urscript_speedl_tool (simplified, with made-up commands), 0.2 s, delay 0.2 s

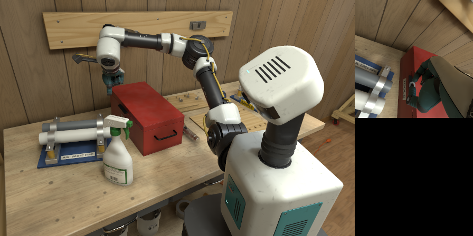R -233 440 854, 0 100 0, -16 0 99, 5, tips 17 30 107, 19 55 107, 7 44 65, -10 42 58, -22 41 53. Base. Camera 666, 4 53 85, 100 -8 0

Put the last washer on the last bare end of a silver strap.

speedl(in_tool([0.075, 0.074, 0.086, 0.01, -0.01, 0.94]), a=5)
rq_move(253)
set_thumb([0.000, 0.000, 0.000])
set_index([0.000, 0.000, 0.000])
set_middle([0.000, 0.000, 0.000])
set_ring([0.000, 0.000, 0.000])
set_little([0.000, 0.000, 0.000])
set_base([0.000, 0.000, 0.00])
